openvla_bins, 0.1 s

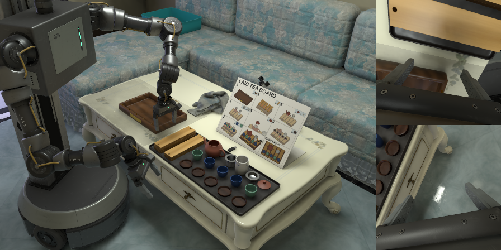R -133 230 1409, 49 74 46, -20 61 -77, 110. L -113 -4 1823, -1 84 55, -75 36 -56, 100. Base. Camera 1505, 0 -84 -54

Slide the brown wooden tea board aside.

128 128 128 128 128 128 255 128 136 133 128 128 128 232 128 128 128
